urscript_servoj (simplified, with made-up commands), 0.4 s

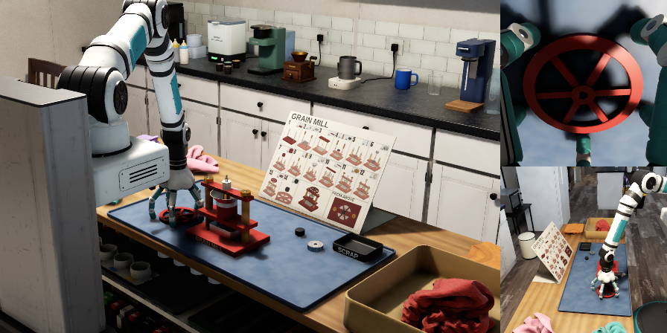R joints -28 64 92 0 24 -3, 535 255 20, 0 0 -100, 86 51 0, 128, tips 0 -72 147, 72 -23 146, 42 59 146, -42 58 146, -72 -23 146. Torso joints 880. Base. Camera -710 -1021 804, 73 59 -34, 63 -78 0
servoj([-0.4905, 1.1195, 1.6006, 0.0041, 0.4165, -0.0528])
rq_move(48)
set_thumb([0.000, -0.072, 0.147])
set_index([0.072, -0.023, 0.146])
set_middle([0.042, 0.059, 0.146])
set_ring([-0.042, 0.058, 0.146])
set_little([-0.072, -0.023, 0.146])
set_torso([0.880])
set_base([0.000, 0.000, 0.0000])

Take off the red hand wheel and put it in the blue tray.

servoj([-0.4902, 1.0766, 1.6284, 0.0027, 0.4336, -0.0259])
rq_move(50)
set_index([0.069, -0.022, 0.146])
set_middle([0.042, 0.058, 0.147])
set_ring([-0.042, 0.057, 0.146])
set_little([-0.069, -0.022, 0.146])
